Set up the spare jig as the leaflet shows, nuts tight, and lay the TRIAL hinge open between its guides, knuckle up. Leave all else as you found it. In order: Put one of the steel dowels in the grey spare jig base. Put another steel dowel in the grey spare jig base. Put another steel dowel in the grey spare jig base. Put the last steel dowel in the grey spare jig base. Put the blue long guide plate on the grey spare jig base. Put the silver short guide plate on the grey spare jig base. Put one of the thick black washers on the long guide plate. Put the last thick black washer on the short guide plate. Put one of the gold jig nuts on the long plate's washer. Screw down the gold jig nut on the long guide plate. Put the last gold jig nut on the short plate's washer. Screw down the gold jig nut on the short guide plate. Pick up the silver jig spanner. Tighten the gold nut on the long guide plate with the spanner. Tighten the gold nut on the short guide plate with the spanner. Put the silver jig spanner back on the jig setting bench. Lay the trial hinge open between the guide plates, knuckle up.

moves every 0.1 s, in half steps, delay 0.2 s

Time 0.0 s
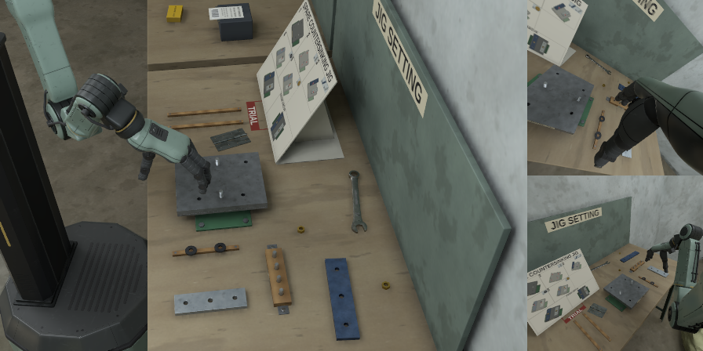C544 R449748511500600500600500493115t519487648i527625649m505626650r484626645e381747561

hold
Rm500498500
Ri497500500m500477498r500488501
Ri495500500m501448482r500451492
Ri493500499m502435455r502429465
Rm502452449r503439437
Rm502478463r503471444
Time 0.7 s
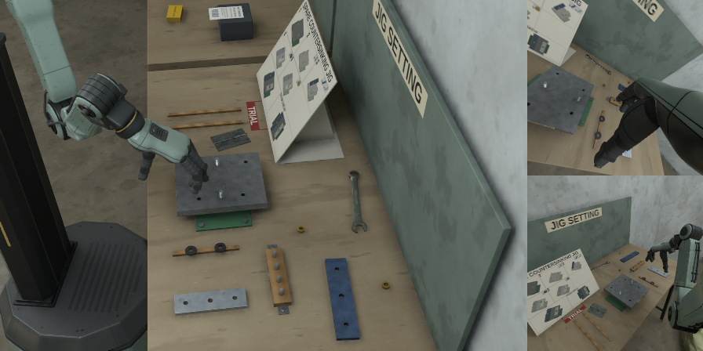C544 R449748511500600500600500493100t519487648i524624649m506587641r483594644e381747561

Rm501495485
Rm501498492r500500491
Ri499500500m500500494
R512500504500508500500t500503501i500497500
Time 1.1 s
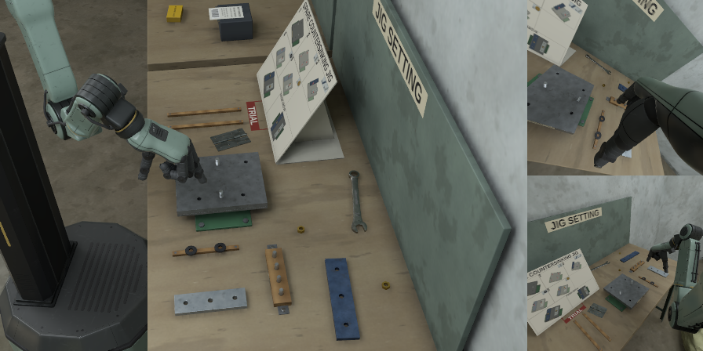C544 R449748511500600500600500493080t520487647i520621650m508553594r486549581e381747561

R530498510500522500500t500507501i500494500
R548496516500532500500t500510501i500491500
R560496520500540500500t500511501i500491500
R566496522498546500500t500510500i500490500
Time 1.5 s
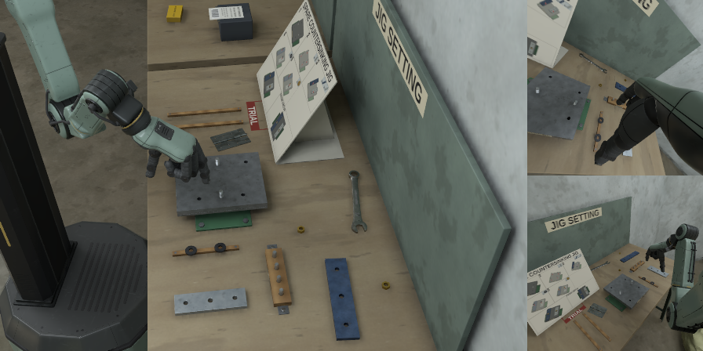C544 R455748512500600500598500478070t520494649i520614650m508553590r487548580e383747564

R566494522498548500500t500511500i500489500
R558496518498540498500t500510500i500489500
R544496514498530498500t500510500i500489500
R526498510500520498500t500510500i500489500
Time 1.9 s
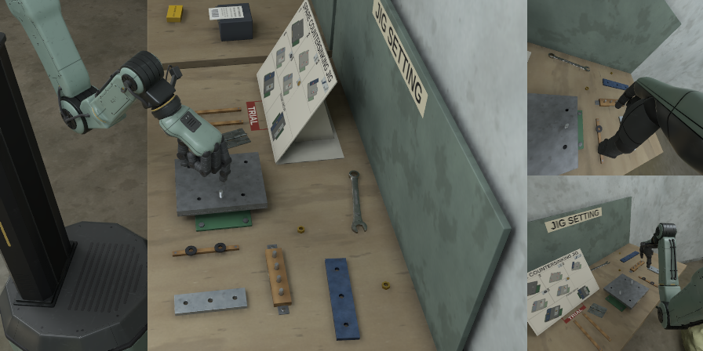C544 R469747517499600500585501447051t520507649i520601650m508553590r487548580e390746568

R510498504t500509500i500489500
R502500500t500509500i500489500
Rt500510500i501489500
Rt500510500i501489500
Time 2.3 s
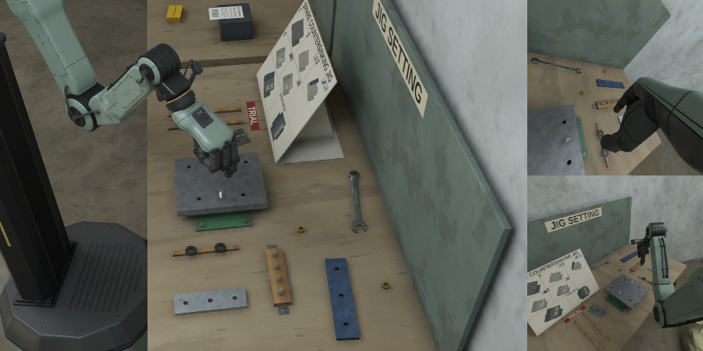C544 R472747518500600500579500439033t520518649i520587650m508552589r487548580e392746569

Rt500510500i501494500
Rt500511500i500495500
Rt500502499i500497499
R500506500t500508498i501488497m500500498r500500498e502508500
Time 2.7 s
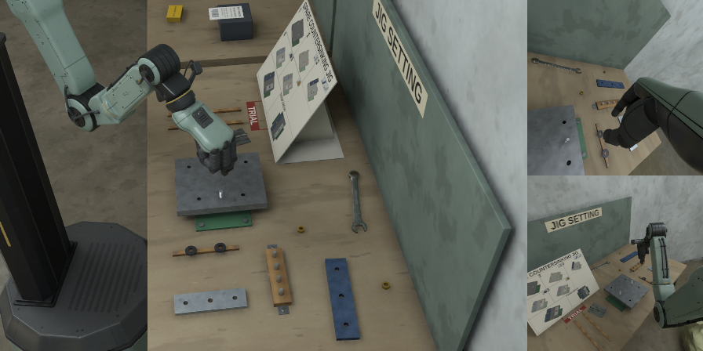C544 R472747518500600500580500440018t520528649i521578650m508552589r487548580e392746569

R500520500t500502500i500499500m500500501r500500499e502522500
R500536500t500503501m500500501e500536500
R500548500t500502501m500500501r500500501e498542502
R500552500t501507498i501494498m500500498r500500499e496544504
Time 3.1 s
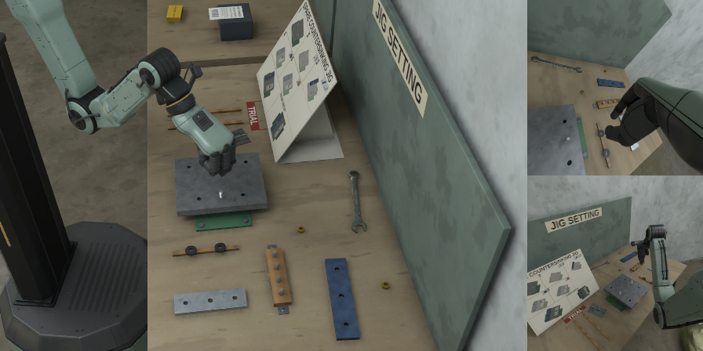C544 R472750518500600500580500440008t520535648i521572649m508552589r487549579e392748569

R500548500t500502500i500501500m500500499r500500501e496542504
R500540500m500500501e500540500
R500538500m500500501r500500501e502540500
R500538500e502540500
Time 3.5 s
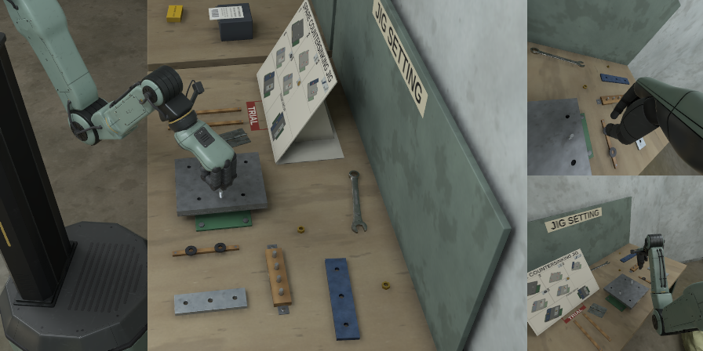C544 R472762518500600500580500440005t520538648i522572649m508553589r487548579e391758570

R500538500e500540500
R500532500e504538498
R500518500e508528496
hold
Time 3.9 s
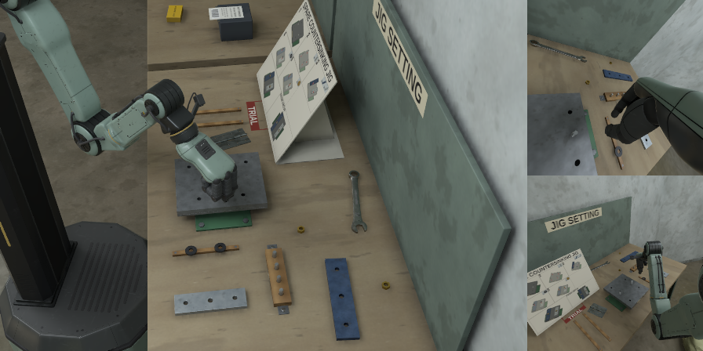C544 R472771518500600500580500440008t520537649i521575650m508553590r487548580e391769570

hold
hold
hold
hold
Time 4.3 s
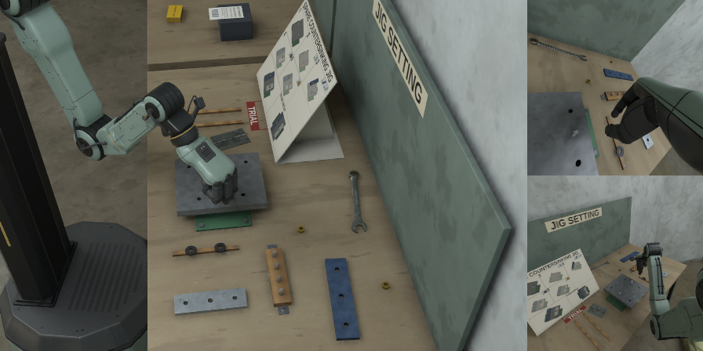C544 R472771518500600500580500440008t520537649i521575650m508553590r487548580e392770569

R518508488500484500500
R538516472500466502500
R548520462500454500500
R554520460500448498500
R554520460500448498500
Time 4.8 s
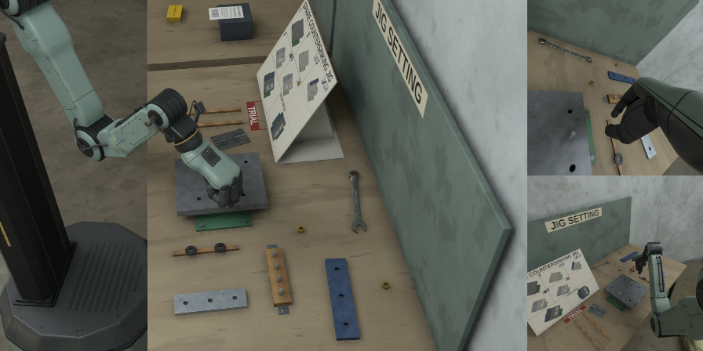C544 R476773515499600500587501450008t520537649i521575650m508553590r487548580e394769566

R552518462500450500500
R552518462500454498500
R552520460500456498500
R550520462500460498500
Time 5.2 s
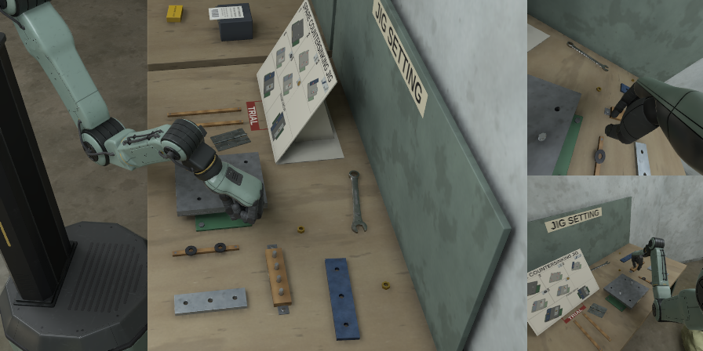C544 R489778505498600500600502492008t520537649i521575650m508553590r487548580e404759552

R544516466500462498500
R540514468498464498500
R534516474498470498500
R526522482500478498500
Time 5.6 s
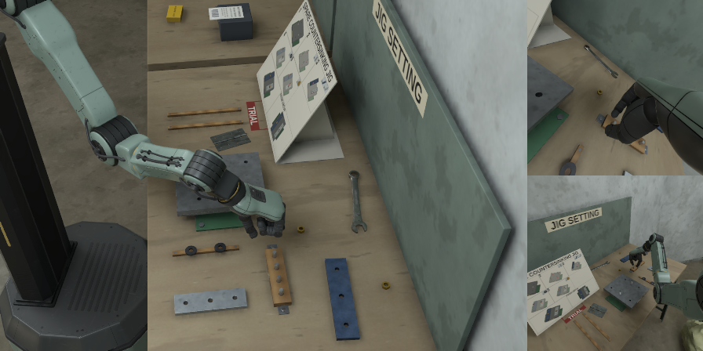C544 R500783497498600500597502523008t520537649i521575650m508553590r487548580e413747541

R516518490500486498500
R506508496
hold
R498500500
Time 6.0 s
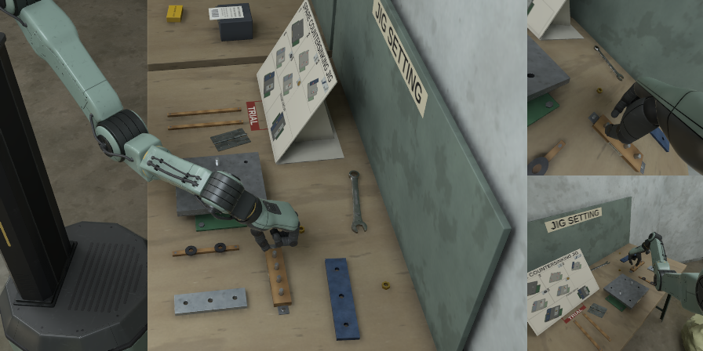C544 R505787494499600500593501537008t520537649i521575650m508553590r487548580e417741537

hold
R500508500
R502522498500500498500
R502530498
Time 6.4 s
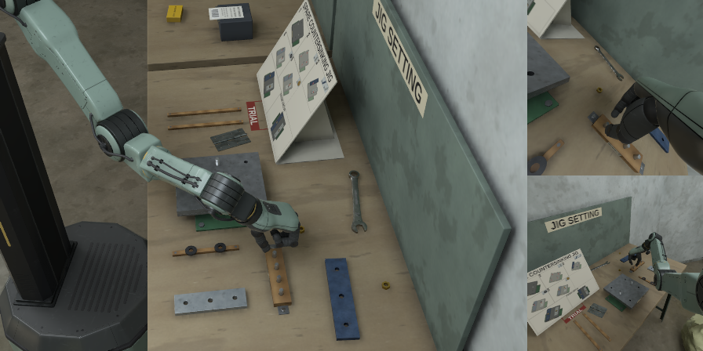C544 R505787494499600500593501537008t520537649i521575650m508553590r487548580e417741537

R500528498
R500518500
R500508500
hold
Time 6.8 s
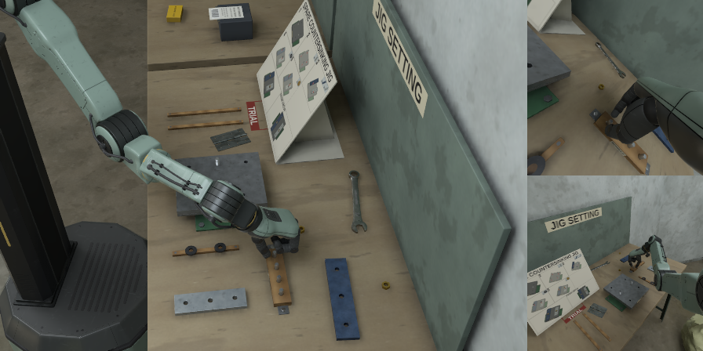C544 R505793493500600500593500537008t520537649i521575650m508553590r487548580e417742537

hold
Rt500506499i500497500
Rt500507499i500496500
Ri500496500
Rt499504500i500495500
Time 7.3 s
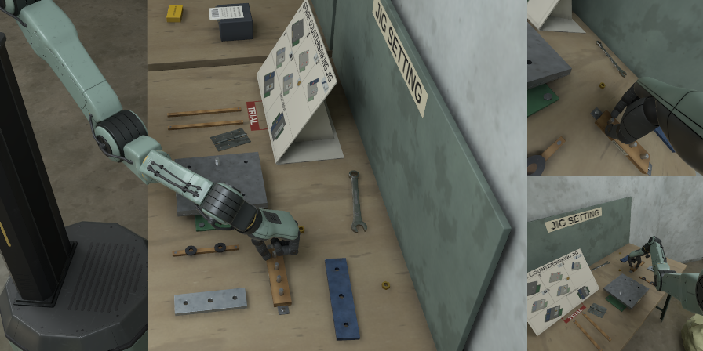C544 R505793493500600500593500537005t520539649i521574650m508553590r487548580e417742537

Ri501496500
Rt500503500i501495500
Rt501502499i501497499r500500499
Rt501506498i501494498m500500497r500500497
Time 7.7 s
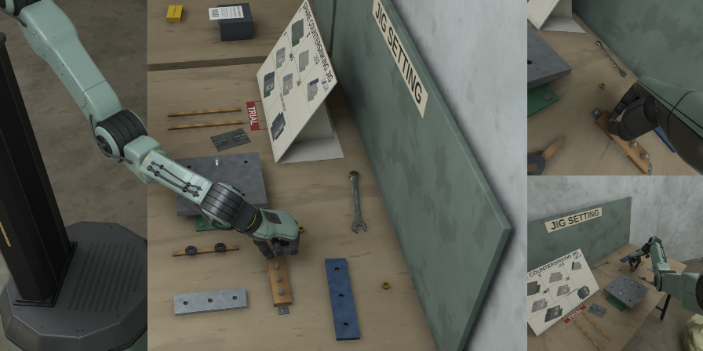C544 R505793493500600500593500537000t519543649i521570650m508553590r487548580e417742537

Rt501510496i501490496m500500496r500500496
hold
Rt501511497i501489497m500500496r500500496
Ri502490497m500500496
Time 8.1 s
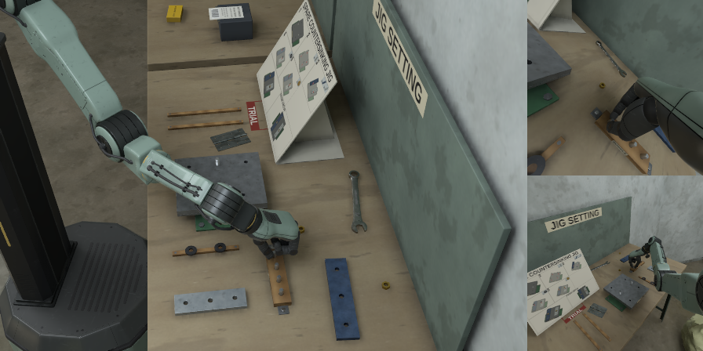C544 R505793493500600500593500537000t520545648i522568650m508553586r487549577e417742537

Rm500500496r500500497
Rm500500496r500501497
hold
R498490500t502510497m500500496r500501497
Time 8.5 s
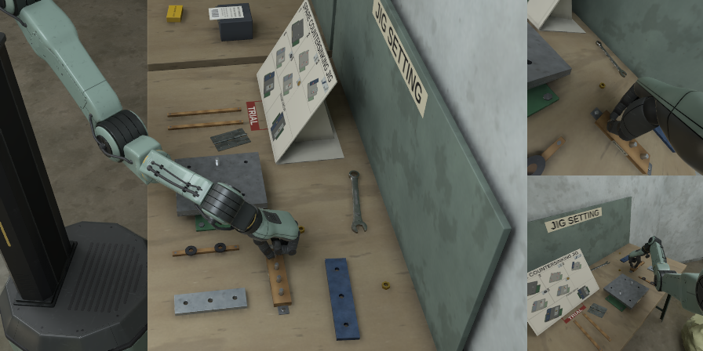C544 R505793493500600500593500537000t519545648i522568650m508553582r487549573e417742537

R498474502
R488464510500504500500m500500497r500501497
R472464522500510500500m500501498
R460470532500514500500
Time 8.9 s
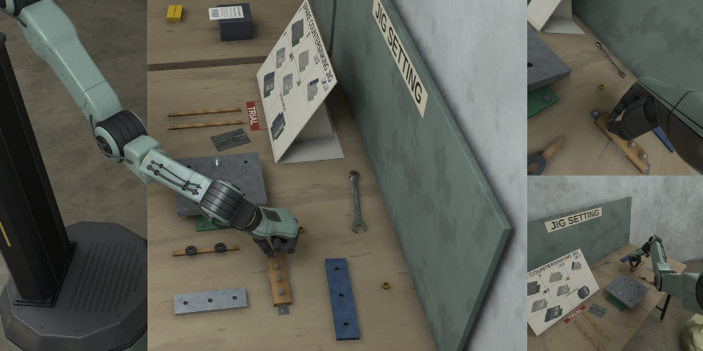C544 R505789494500600500593500536000t520545648i522568650m508553578r487550570e416743538

R454474540500516500500m500501499r500501499
R450480542502518502500
R446482544502520502500
R440480550502522502500
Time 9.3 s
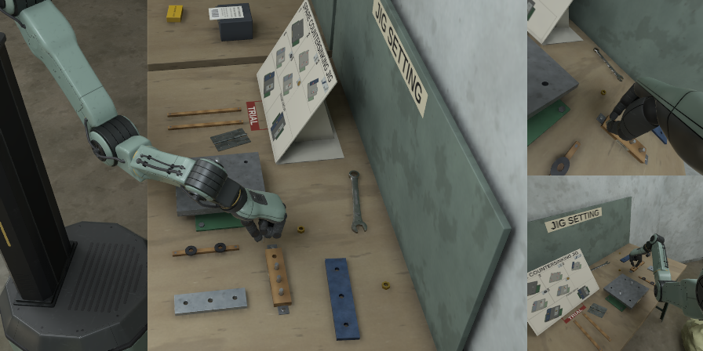C544 R497783500501600499596499528000t520545648i522568650m508554576r486551568e409752544

R434482554502522502500
R430486558502524500500
R426490560502526502500
R424494564502528502500
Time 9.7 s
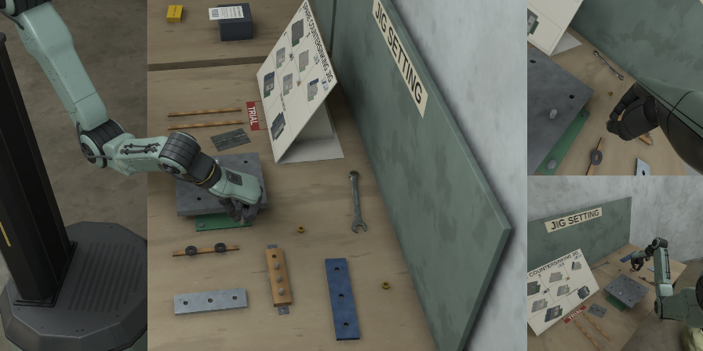C544 R482778512501600499600499509000t520545648i522568650m508554576r486551567e396766558

R426498562500528502500
R428500558500526502500
R438504550502522502500
R462516532502512502500
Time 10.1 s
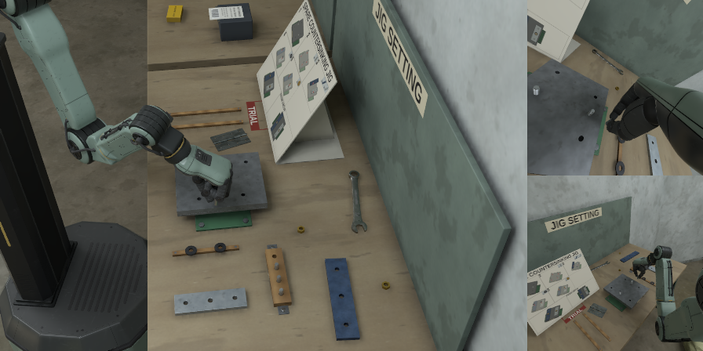C544 R467777524501600499599499490000t520545648i522568650m508554576r486551567e385772568

R482522516502506502500
R494514504
R500504500
hold
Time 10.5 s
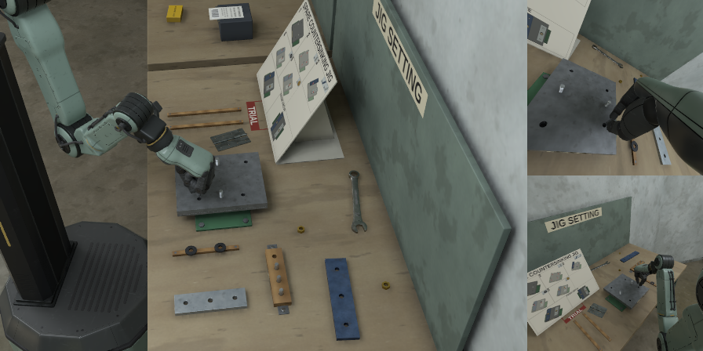C544 R458780532501600499598499479000t520545648i522568650m508554576r486551567e376776578

Rt503510497
hold
R500504502
R500506502
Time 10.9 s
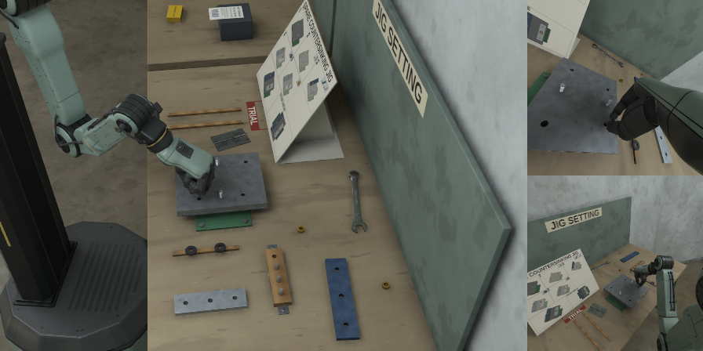C544 R458780532500600500598500478000t520545648i522568650m508554576r486551567e376776578

hold
hold
R500504500
R500506498
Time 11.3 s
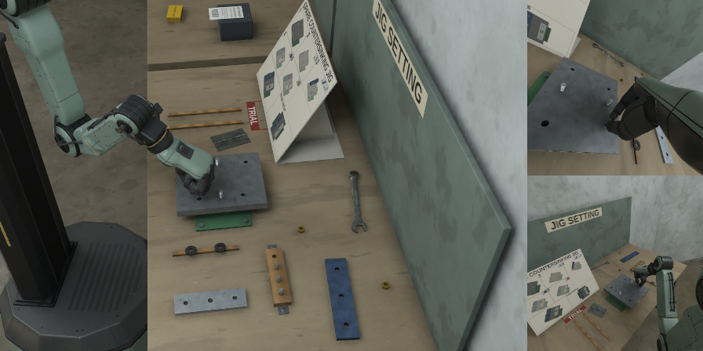C544 R458781532500600500598500478000t520545648i522568650m508554576r486551567e375776578

R500506498
R502506500
hold
R500502500
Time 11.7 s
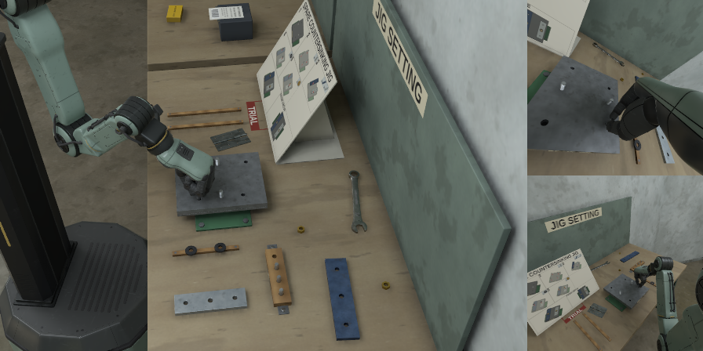C544 R458782532500600500598500478000t520545648i522568650m508554576r486551567e375776578

hold
hold
R500504500
R500510500
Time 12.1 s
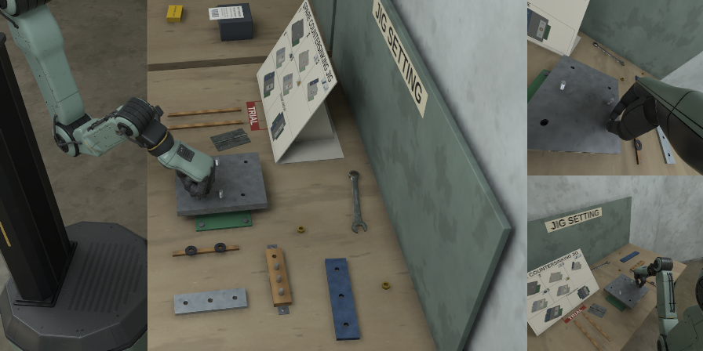C544 R458783532500600500598500478000t520545648i522568650m508554576r486551567e375776579

hold
R500502500
hold
hold
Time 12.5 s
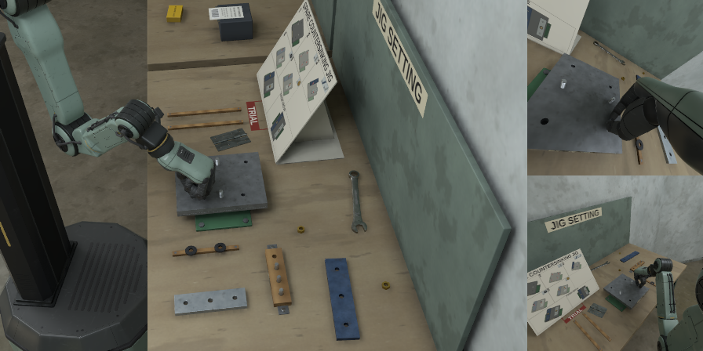C544 R458784532500600500598500478000t520545648i522568650m508554576r486551567e374776579

Rt501505498i500495498
Rt499500500i500499500
Rt500499500i500501500
hold
Rt500499500i500501500
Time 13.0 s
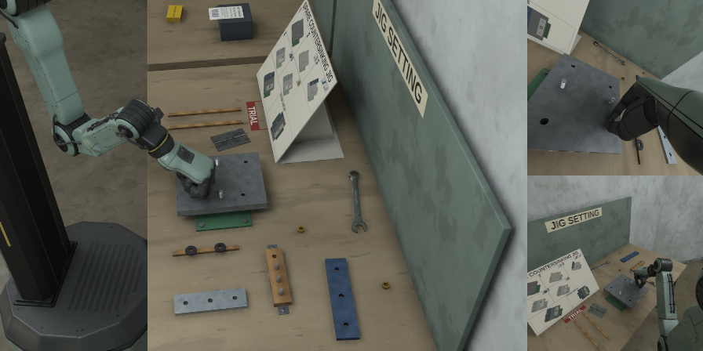C544 R458784532500600500598500478000t520544648i522569650m508554576r486551567e374776579

Ri500501500
Rt500495500i499505500m500500501r500500501
Rt500495500m500501504r500498506
Rm500498508r500499506
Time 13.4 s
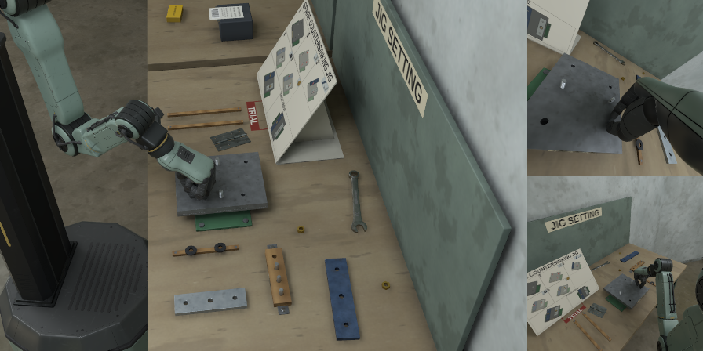C544 R458784532500600500598500478001t520542649i522571651m508554576r486551567e374776579

Rm500499505r500499506
Rm500499508r500499506
Rm500500506r500499505
Rm500500506r500499504
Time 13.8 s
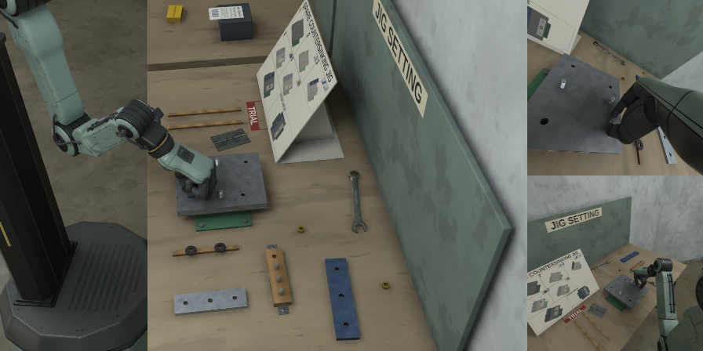C544 R458784532500600500598500478007t520538649i521575651m508553583r486550574e374776579

hold
hold
R504482496r500500501
R512466490500498500500
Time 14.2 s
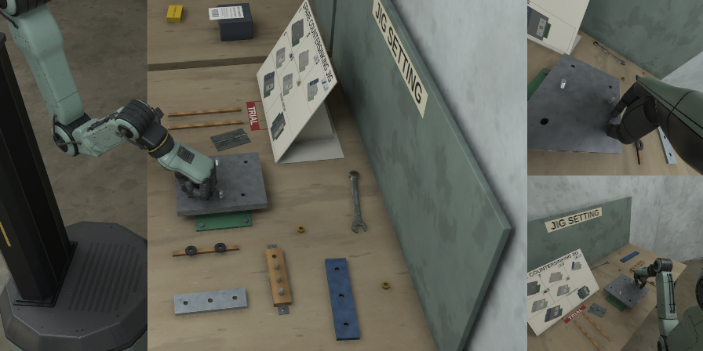C544 R458784532500600500598500478007t520538649i521575651m508553589r487549579e374776579

R534472468500496500500
R556488444500494502500t500499500
R568496434500492502500
R570500432500492500500
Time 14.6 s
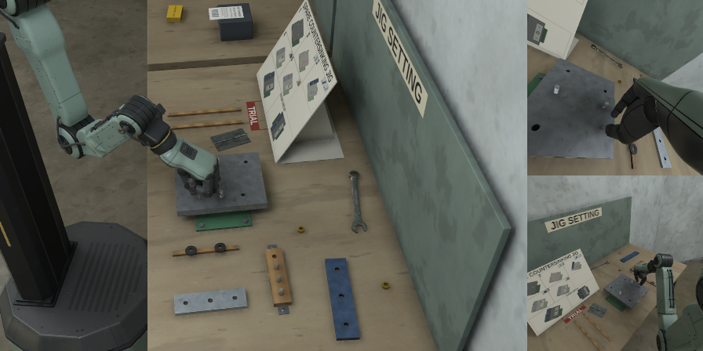C544 R464779527500600500598500481007t520538649i521575651m508553589r487549580e383773571

R570502432500494498500
R570504432498494498500
R570506432498494498500
R570508432498492498500
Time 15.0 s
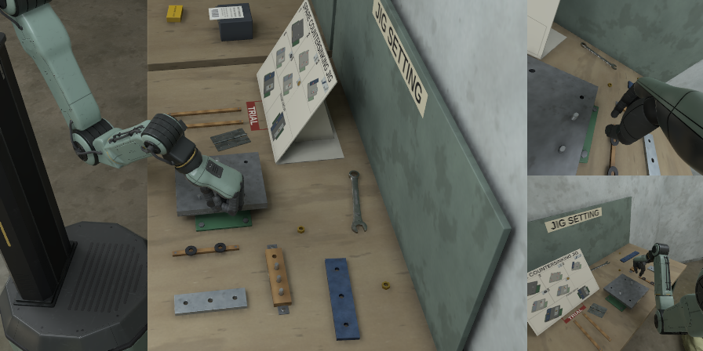C544 R477779513499600501599501486008t520537649i521575651m508553589r487549580e393768561

R570512432498492498500
R568514432498494498500
R564514436498494498500
R558512442498494496500
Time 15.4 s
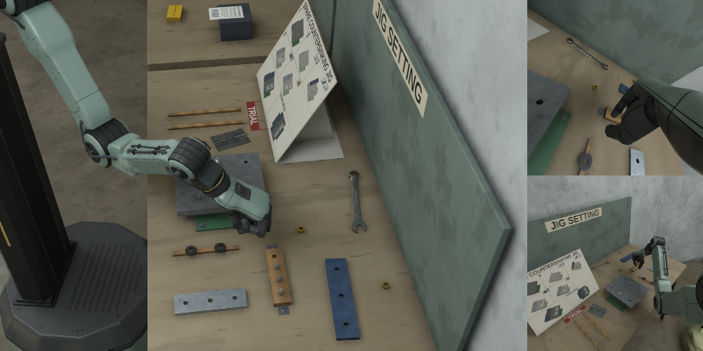C544 R495782496498600501600502492008t520537649i521575651m508553589r487549580e408754546

R540518460
R522522480
R508516494498500498500
hold
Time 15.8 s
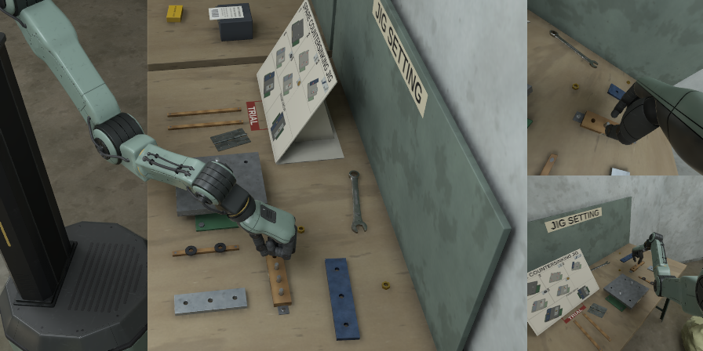C544 R505784486499600501600501496008t520537649i521575651m508553589r487549580e414746540

R500500500
hold
R500502500
R500516500
